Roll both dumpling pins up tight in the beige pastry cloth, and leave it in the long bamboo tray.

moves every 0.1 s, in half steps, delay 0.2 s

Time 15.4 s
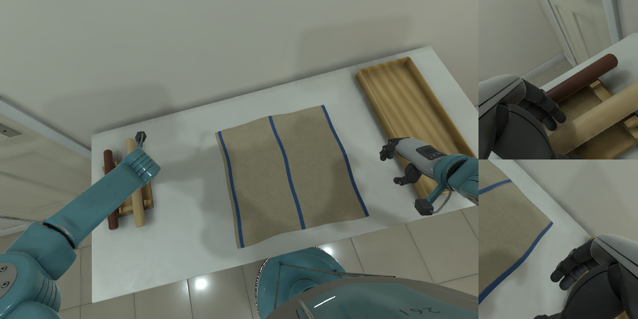C568 R578644296500600500477500597046t515517624i521577626m504577625e640627237 L405661297493597524596500529044t515483624i521424625m504423625e421577233

Lt500492500i500508500m500508500
Lt500488500i500512500m500512500
Lt500498500i500501500m500501500
Lt500492498i500504499m500502499
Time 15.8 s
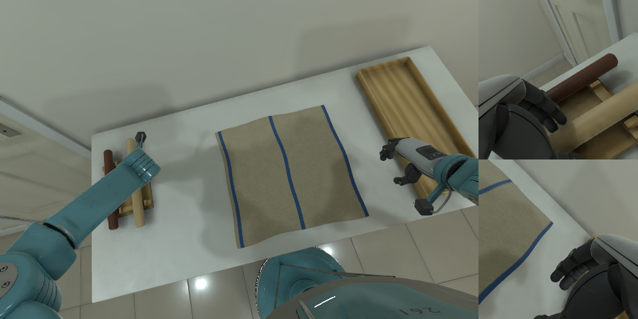C568 R578644296500600500477500597046t515517624i521577626m504577625e640627237 L405661297493597524596500529027t515474624i521433625m504432625e420577233

Lt500497500i500503500m500503500
hold
Lt500501500i500499500m500499500
Lt500493498i500503499m500500499
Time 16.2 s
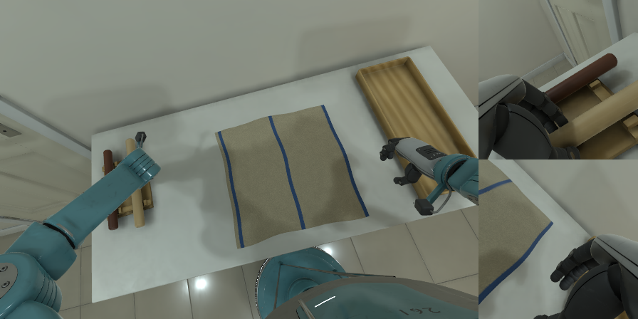C568 R578644296500600500477500597046t515517624i521577626m504577625e640627237 L405661297493597524596500529024t515473624i521434625m504434625e420577233

Lt501486496i500507498m500502499
L500496500t501484495i500510497m500504498
L500480500t501484496i499511497m500506499
L500462500
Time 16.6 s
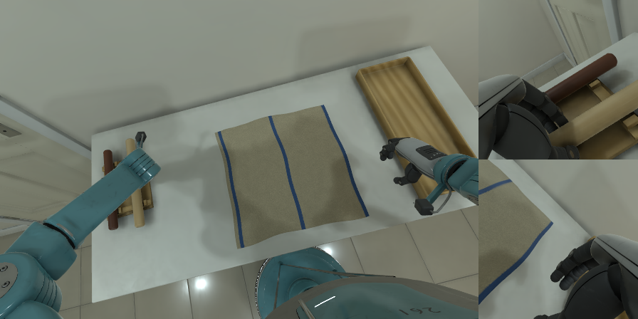C568 R578644296500600500477500597046t515517624i521577626m504577625e640627237 L405661297493597524596500529022t515471623i521434625m504433625e420577233

L500454500t502485496i499511497
L500456500m500505498
L500472500t502486496i500510497
Lt501487496m500504498
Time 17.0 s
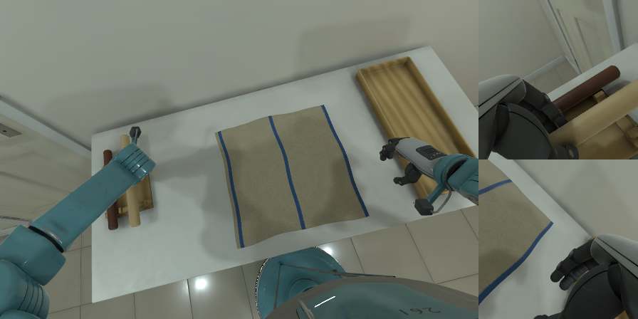C568 R578644296500600500477500597046t515517624i521577626m504577625e640627237 L405652297493597524596500529021t515471624i521434625m504434625e418573231

L500498500t501488497i500509498
hold
L502498502
L514500501500506500500
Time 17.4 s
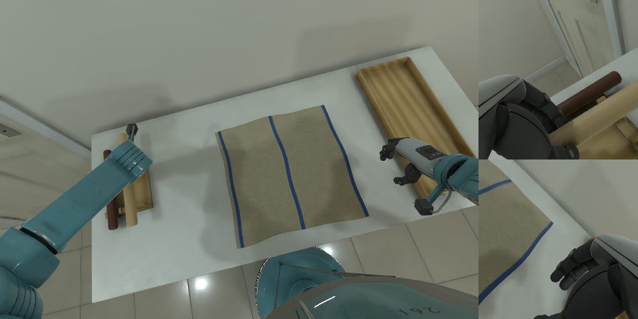C568 R578644296500600500477500597046t515517624i521577626m504577625e640627237 L405651297493597524596500529022t515471624i521434625m504434625e418572230

L529500503500512500500t501488497i500508498m500503499
L551500501500522500500t501489497e498492498
L572500503500530500500e501494504
L584502505500536500500i499507498e503498506
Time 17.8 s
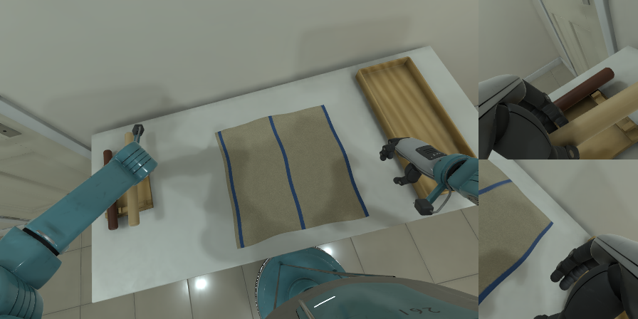C568 R578644296500600500477500597046t515517624i521577626m504577625e640627237 L414651298496597524599500517022t515471624i521435625m504434625e418572230

L588502504500538500500e506500511
L590502504500538500500
L591502506500538498500
L591502506500538498500
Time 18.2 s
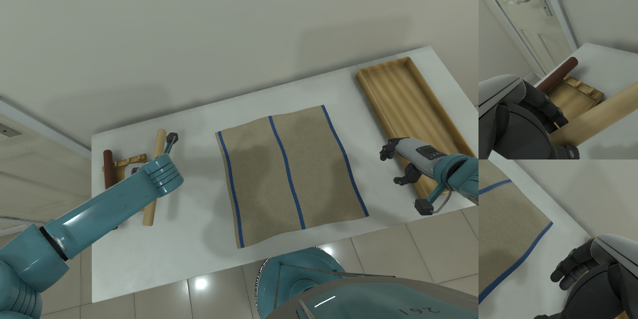C568 R578644296500600500477500597046t515517624i521577626m504577625e640627237 L433652299502597525599501489022t515471624i521434625m504434625e419572232

L589502506500538500500e515500524
L590502504500538500500e517500527
L590500504500538500500e519502527
L588500504500538498500e521504527
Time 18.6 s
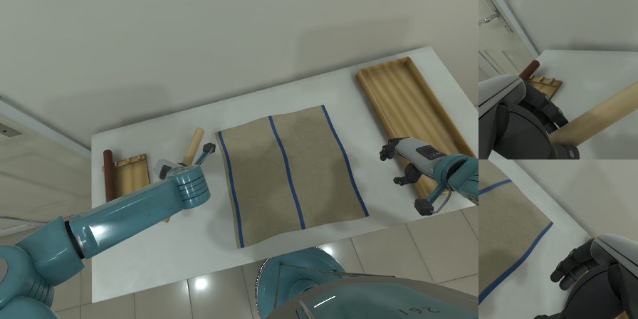C568 R578644296500600500477500597046t515517624i521577626m504577625e640627237 L453652300509597523592501461022t515471624i521434625m504434625e422572237

L589502506500538498500e524504530
L591502506500538500500e526506532
L591500506500538500500e528508531
L591500506500538498500e530504533
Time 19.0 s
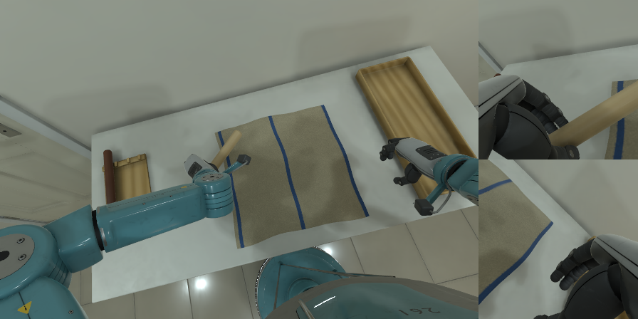C568 R578644296500600500477500597046t515517624i521577626m504577625e640627237 L470653301514597520580501440022t515471624i521434625m504434625e427574244

L591502506500538498500e533500535
L589500508500538500500e537502534
L589500506500538500500e541504533
L591502506500538500500e541502533
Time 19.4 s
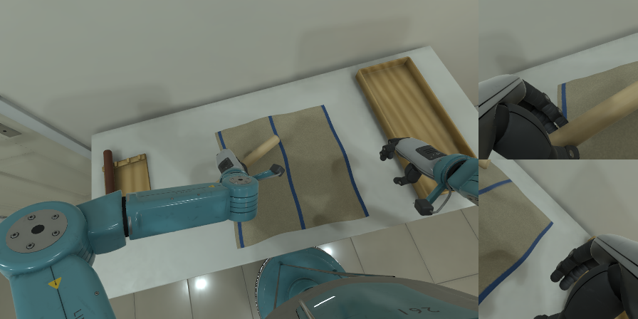C568 R578644296500600500477500597046t515517624i521577626m504577625e640627237 L492653302520597514556500417022t515471624i521434625m504434625e435574251

L589502506500538500500e542504531
L584506505500536498500e540504527
L574512505500532498500e539508523
L551528503500522500500e533518516
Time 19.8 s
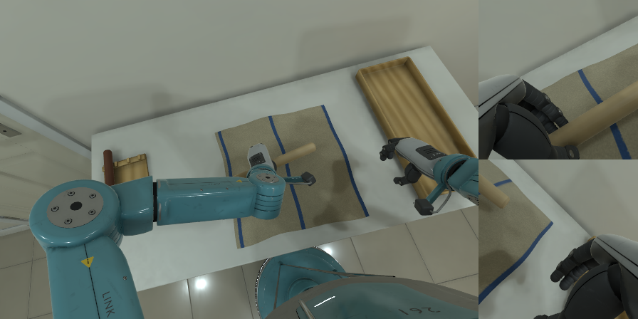C568 R578644296500600500477500597046t515517624i521577626m504577625e640627237 L511654303523597508532500405022t515471624i521434625m504434625e444575258

L531540502500512500500e524526508
R500500500 L514544499e514530501
L504538499502502498500e510526498
L498526500
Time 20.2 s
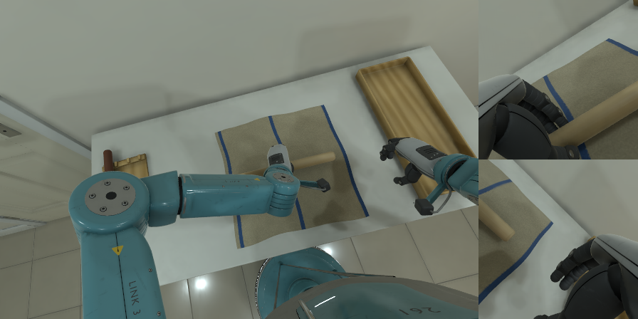C568 R578644296500600500477500597046t515517624i521577626m504577625e640627237 L518663303524597506524500403022t515471624i521434625m504434625e450580260

L498514500500500500500
hold
L500502500
hold
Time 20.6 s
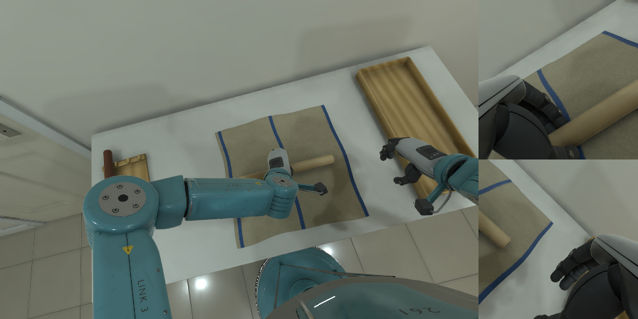C568 R578644296500600500477500597046t515517624i521577626m504577625e640627237 L517665304524597506523500403022t515471624i521434625m504434625e450582260

hold
Lt500492498i500506499m500502500
Lt500497500i500502500m500501500
Lt500501500i500499500m500499500
Lt500501500i500499500
Lt500502500i500498500m500498500
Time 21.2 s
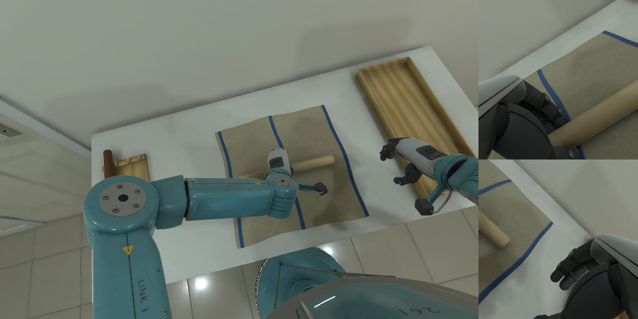C568 R578644296500600500477500597046t515517624i521577626m504577625e640627237 L517665304524597506523500403024t515472624i521434626m504433625e450582260

Lt500502500i500498500m500497500
Lt500504500i500496500m500496500
hold
Lt500503500
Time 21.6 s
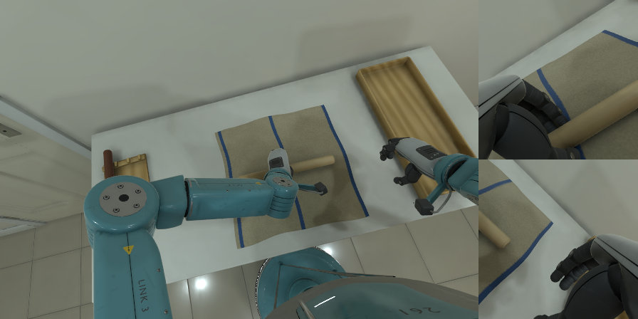C568 R578644296500600500477500597046t515517624i521577626m504577625e640627237 L517665304524597506523500403031t515476624i521430626m504429625e450582260

hold
L500498500t500502500i500498500m500498500
L500488500t500507500i500493500m500493500
L498472500
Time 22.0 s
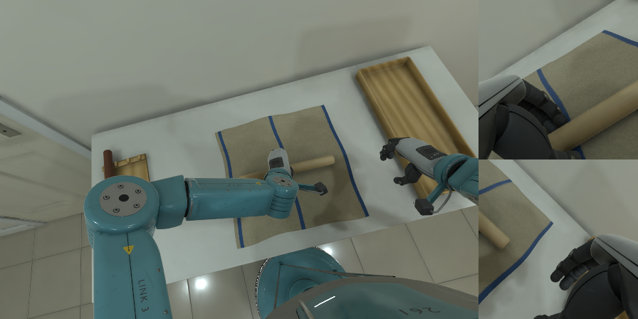C568 R578644296500600500477500597046t515517624i521577626m504577625e640627237 L517665304524597506523500403036t515478624i521427626m504427625e450582260

L487458498500496500500
L473450497500490500500
L448460495500480500500e463470484
L424474494500472500500e455476476
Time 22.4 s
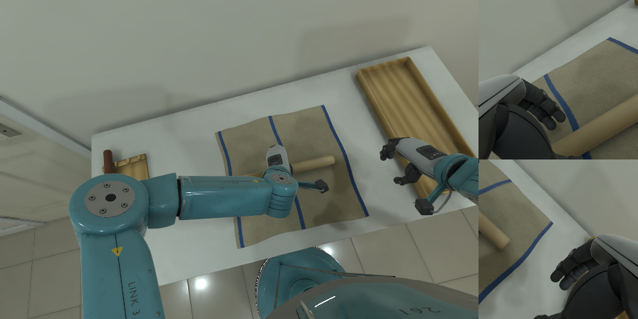C568 R578644296500600500477500597046t515517624i521577626m504577625e640627237 L515657303524597507527500404047t515484624i521422626m504422625e447578259

L405488491500466500500e447486465
L398496488500464500500e446494459
L396498488500462500500e447494457
L395498491500462500500e451494454
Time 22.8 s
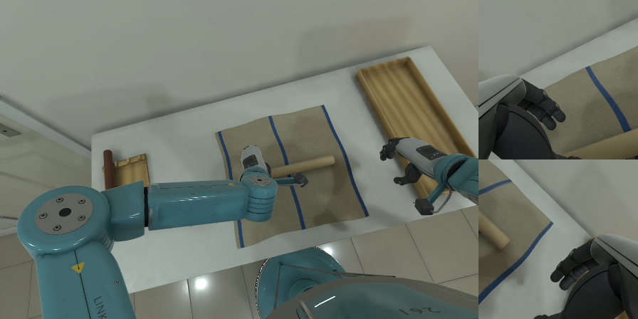C568 R578644296500600500477500597046t515517624i521577626m504577625e640627237 L492653301521597513552500415047t515484624i521422626m504422625e436574252

L395496491500462500500e455492453
L394496489498462502500e459492455
L394498489498462502500e463492454
L397498490500462500500e467492455
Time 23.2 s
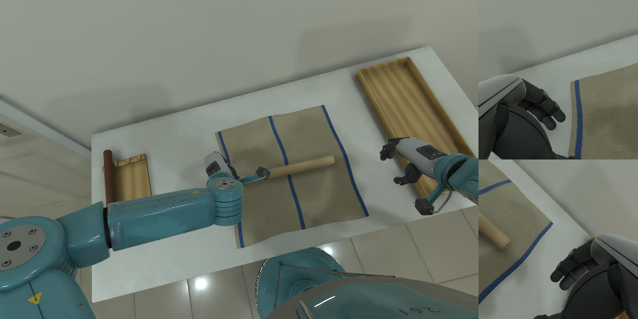C568 R578644296500600500477500597046t515517624i521577626m504577625e640627237 L472653299517597518572500430047t515484624i521422626m504422625e425573242

L397496490500462500500e472492458
L397496490500462502500e474492460
L395496491500462502500e476492460
L394498489500462500500e481496463
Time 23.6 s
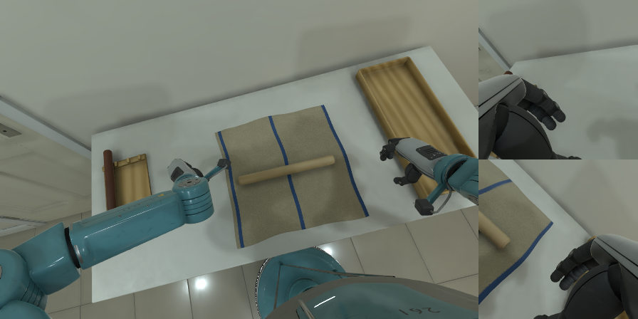C568 R578644296500600500477500597046t515517624i521577626m504577625e640627237 L449652297512597522588500453047t515484624i521422626m504422625e419571232

L394498489500462500500e484494468
L397498490500462500500
L397496490500462502500
L397496490498462502500
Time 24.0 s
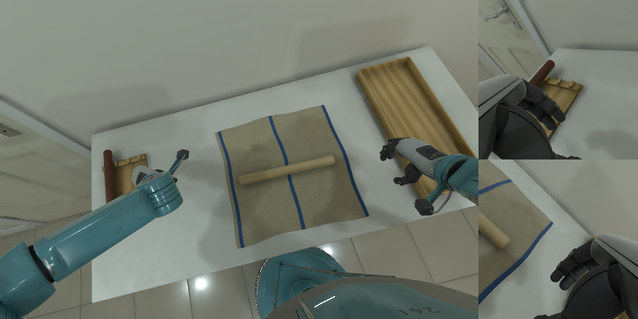C568 R578644296500600500477500597046t515517624i521577626m504577625e640627237 L426651295505597525598500480047t515484624i521422626m504422625e415570224

L397496490500462500500e496496491
L397496490500462500500e497494496
L399496492500464502500e500498502
L409498492500466502500
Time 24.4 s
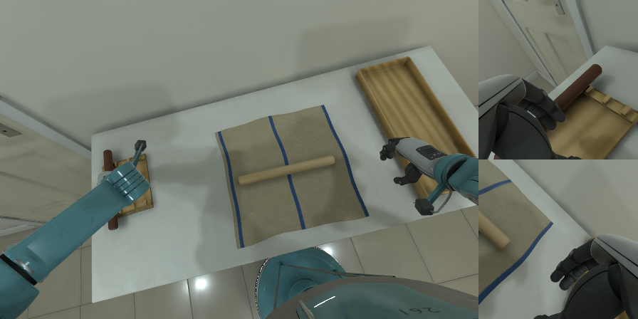C568 R578644296500600500477500597046t515517624i521577626m504577625e640627237 L403651293498597525600500509047t515484624i521422626m504422625e414569222

L432498494500474500500
L455498496500484500500
L477498498500492502500
L494500499
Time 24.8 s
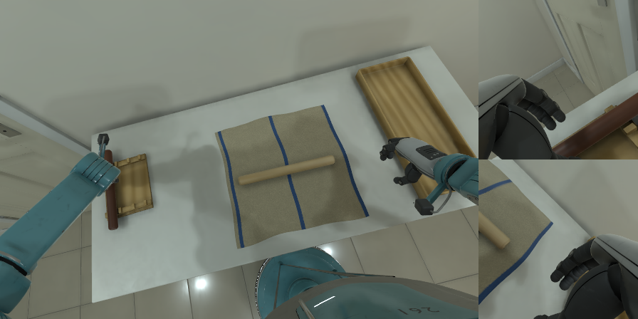C568 R578644296500600500477500597046t515517624i521577626m504577625e640627237 L387650292493597524596500529047t515484624i521422626m504422625e414570223

hold
hold
L500514500
L500530500t500498500i500502500m500502500
L500542502t501495500i500503500m500501500
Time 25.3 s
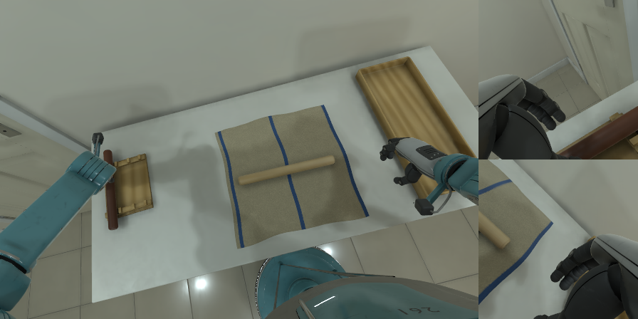C568 R578644296500600500477500597046t515517624i521577626m504577625e640627237 L387651292492597524596500529047t515484624i521422626m504422625e415571223

L500546502t500499500i500502500m500502500
L500536500
L500522500
L500510500
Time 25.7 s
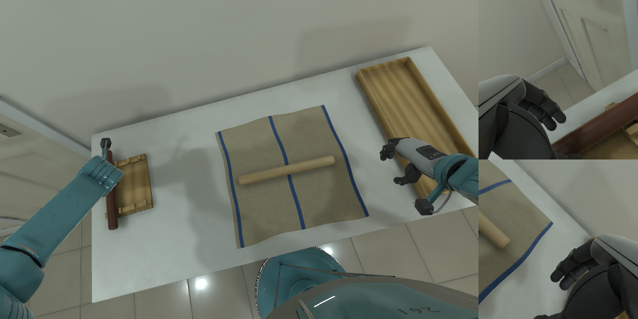C568 R578644296500600500477500597046t515517624i521577626m504577625e640627237 L387660292492597524596500529043t515482624i521424626m504424625e416575226

hold
L500500500
Lt500498500i500504500m500502500
Lt500492500i500509500m500508500
Lt500488500i500512500m500512500
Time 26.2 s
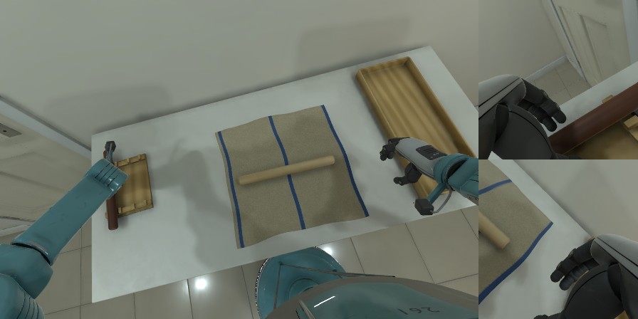C568 R578644296500600500477500597046t515517624i521577626m504577625e640627237 L387661292492597524596500529043t515483624i521424626m504424625e417576227

Lt500489500i500506500
Lt500497500i500504500
Lt500501500i500503499m501500500
Lt501494498i500507498m501502499
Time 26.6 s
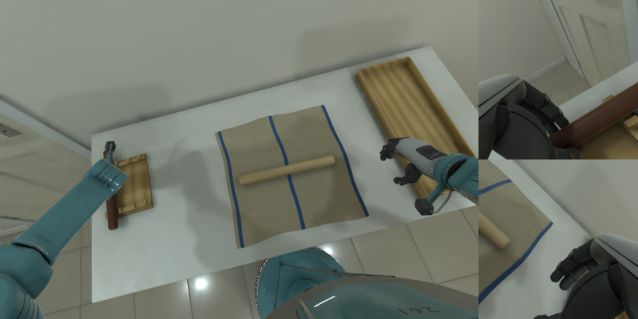C568 R578644296500600500477500597046t515517624i521577626m504577625e640627237 L387661292492597524596500529022t515472625i521434626m504435625e417576227

Lt501487496i500509497m500504498
L500496500t502484495i500510497m500505498
L500480500
L500462500t502485496i499511497e492476491
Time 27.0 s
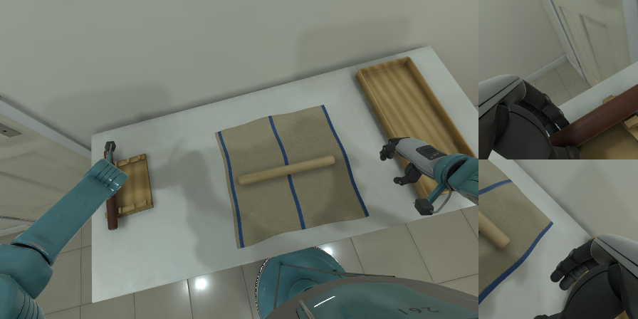C568 R578644296500600500477500597046t515517624i521577626m504577625e640627237 L387661292492597524596500529020t515471624i521437625m504436625e417576227

L502454500
L500456500
L500472500
Lt501487497i500510497
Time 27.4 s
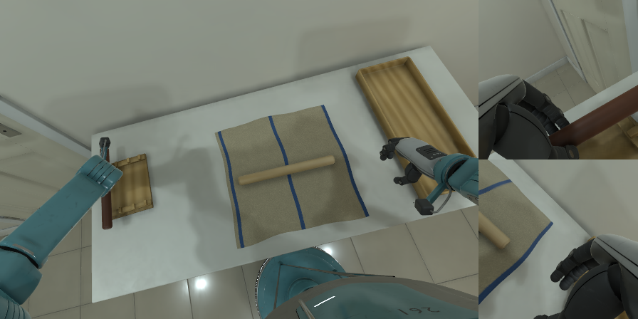C568 R578644296500600500477500597046t515517624i521577626m504577625e640627237 L387654292492597524596500529020t515471624i521437625m504436625e415571224

Lt501488497i500509497m500504499
Lt501489497
L502500500500502500500t501490497i499508498m500503499
L516500499500506500500i499507498
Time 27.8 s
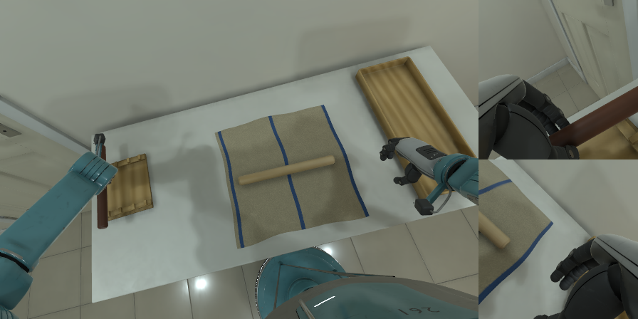C568 R578644296500600500477500597046t515517624i521577626m504577625e640627237 L387651292492597524596500529020t515472624i521437625m504436625e415571224

L535500500500512500500t501490498
L563500499500520500500
L587502498500530500500e496492491
L599502498500534500500
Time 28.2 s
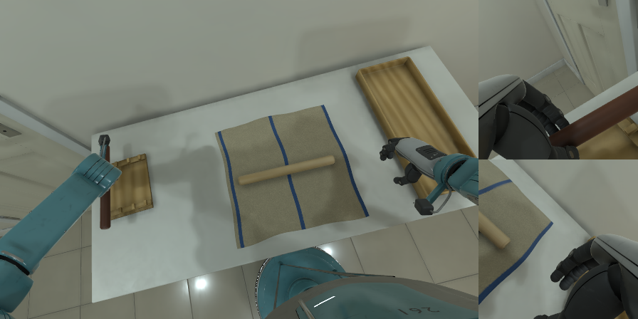C568 R578644296500600500477500597046t515517624i521577626m504577625e640627237 L392651292494597524597500523020t515472624i521437625m504436625e414570222

L606502499500536498500
L607502497500538498500t501491497i500506498m500502499
L609502498500538500500t501492498e504504511
L609502498500536500500e508500523
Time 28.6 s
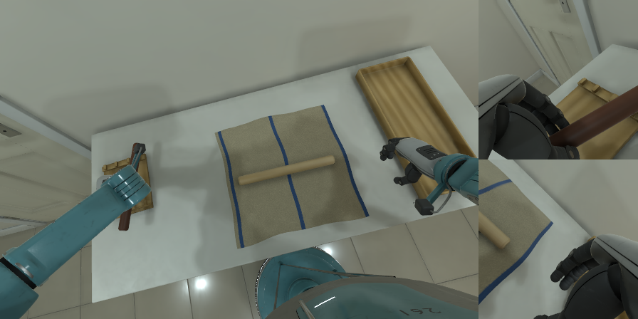C568 R578644296500600500477500597046t515517624i521577626m504577625e640627237 L417652291501597525600500493020t515472624i521437625m504436625e414570221

L608502499500536498500t501490497i500507498m500503499e511502526
L608502499498538498500t502488497e514506530
L608502499498538498500t502487497i500508498m500504499e516508534
L608502499500536500500i499509498e521512539
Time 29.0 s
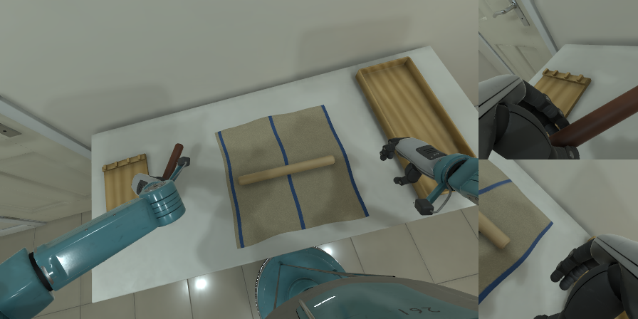C568 R578644296500600500477500597046t515517624i521577626m504577625e640627237 L441652291508597523594500466020t515472624i521437625m504436625e416571227

L608502499500536500500e526512544
L609502498500538498500t501489497e529510546
L608502499500538498500t501490498i500508498m500503499e533508549
L608502499500536500500t501491498i500506498e540512552
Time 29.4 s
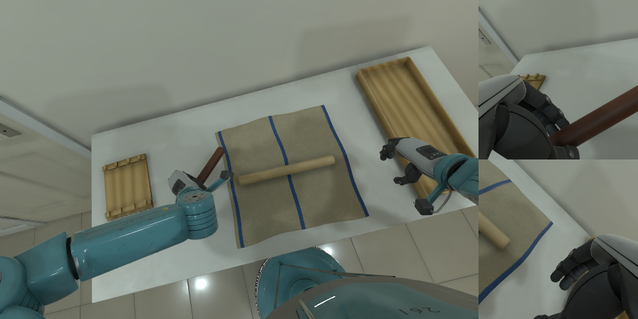C568 R578644296500600500477500597046t515517624i521577626m504577625e640627237 L465653291514597520581500442020t515472624i521437626m504436625e422573236

L610500500500536500500t501492498m500502499e544514553
L610500500500538498500t501493498i500505498e548512550
L608502499500538498500e552510550
L608500499500538500500e558510548
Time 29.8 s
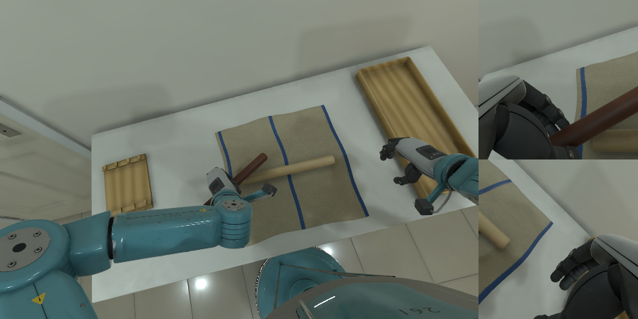C568 R578644296500600500477500597046t515517624i521577626m504577625e640627237 L489653290519597515562500422020t515472624i521437625m504436625e431576248

L606502499500536500500t501490498i499506499e561510546
L600506500500534498500t501488497i499507498m500503499e560510540
L589514500500530498500e557514532
L563528501500522500500t501490498
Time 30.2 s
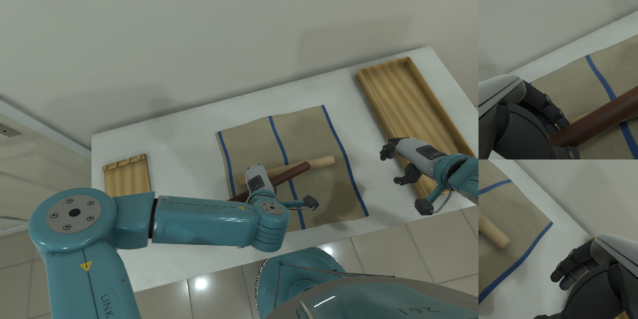C568 R578644296500600500477500597046t515517624i521577626m504577625e640627237 L509654290522597510541500409020t515472624i521437626m504436625e444578258

L536540499500514500500
L514544499
L504538499t501491498
L500526500i500506498
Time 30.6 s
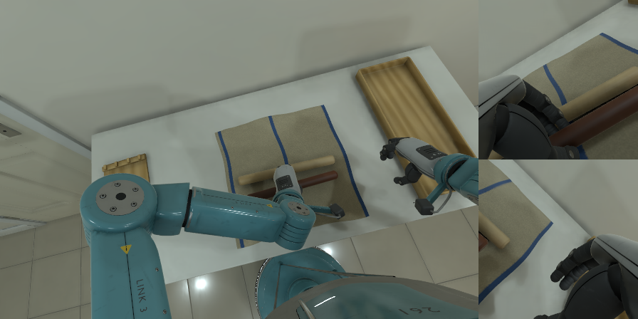C568 R578644296500600500477500597046t515517624i521577626m504577625e640627237 L521662290523597507528500404020t515472624i521437625m504436625e451584260

L500514500t501492498m501502499e504504499
Le502498502
Li500505499
Lt501491498i500506499
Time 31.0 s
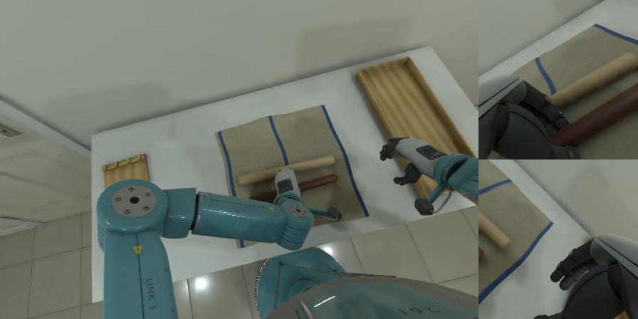C568 R578644296500600500477500597046t515517624i521577626m504577625e640627237 L521665290523597507528500404020t515472624i521437625m504436625e452586260

Lt501490497m500503499
L500502500t500492498i500505498m500502499
Lt500498500i500502500m500501500
L500502500t500501500i500499500m500499500
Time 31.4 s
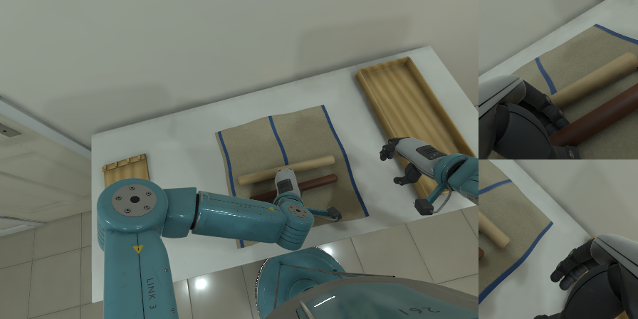C568 R578644296500600500477500597046t515517624i521577626m504577625e640627237 L521665290523597507528500404020t515472624i521437626m505436625e452586260

Lt500501500i500499500
Lt500502500i500498500m500498500
Lt500502500i500497500m500497500
Lt500504500i500496500m500495500
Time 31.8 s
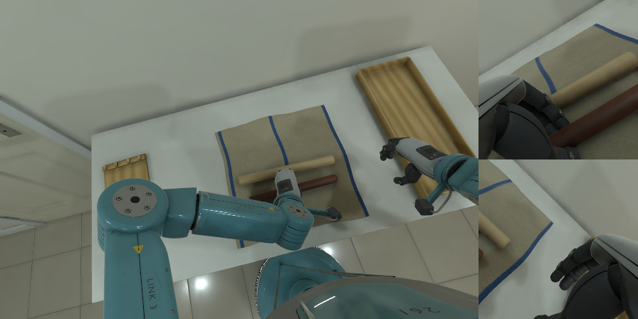C568 R578644296500600500477500597046t515517624i521577626m504577625e640627237 L521666290523597507528500404024t515474624i521435626m505435625e452586260

Lt500503500i500495500m500495500
hold
Lm500498501
L500498500t501502500i500498500m500497501
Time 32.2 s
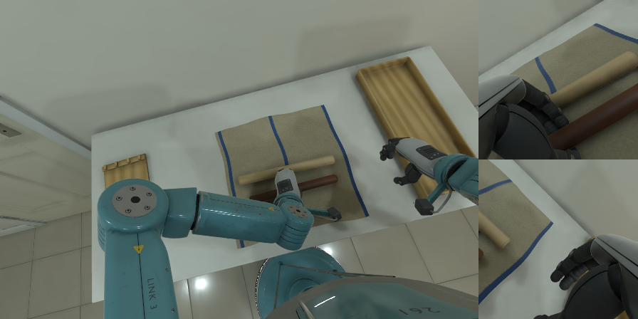C568 R578644296500600500477500597046t515517624i521577626m504577625e640627237 L521666290523597507528500404032t515477624i521431626m505430625e452586260

L500486500t501506500i500493499m500492500
L496474499i500494500
L483468487501500504500m500496500
R498502498 L470468471499502508500t500502500e477472496
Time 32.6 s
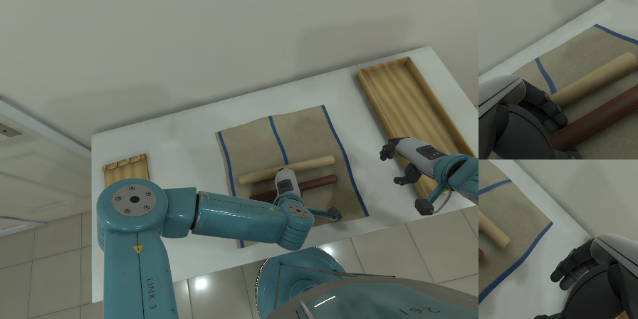C568 R578644296500600500477500597046t515517624i521577626m504577625e640627237 L521663290523597507528500404043t515482624i521424625m505423625e451584260

R488508490 L451480456498502513500e470472491
R474518478502500500500 L437494442497502515500e462482482
R455534464 L430500438495502517500
R440546452502498500500 L430502438495504519500e450512460
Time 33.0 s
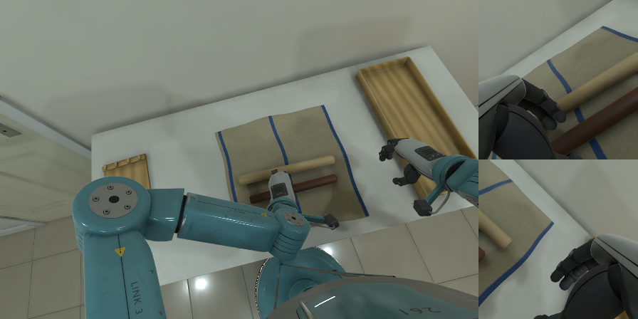C568 R577645295500600500477500597046t515517624i521577626m504577625e638628236 L513658282517598506527501404046t515483624i521423626m505422625e445580257

R436550449 L434504441497504519500e443532445
R438552448502500502500 L441510444497502515500e449536442
R454554458 L458522459498502511500e464536450
R472554471 L475534474498502509500e481540461
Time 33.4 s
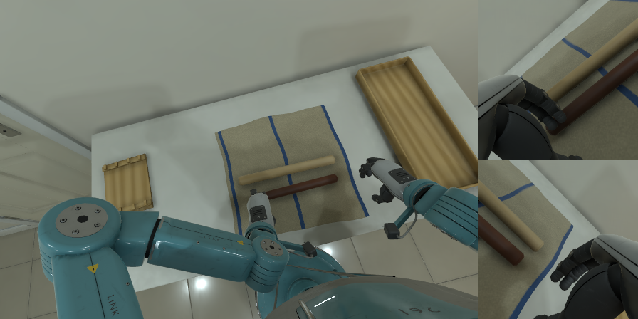C568 R562656284500600502476498597046t515517624i521577626m504577625e630633227 L496659267503600503524502403046t515483624i521423626m505422625e433584247

R487546486 L490534488499500504500e493536473
R497534496 L497528496e499526484
R500522498 L500520498e502516491
R500512500 L502512500
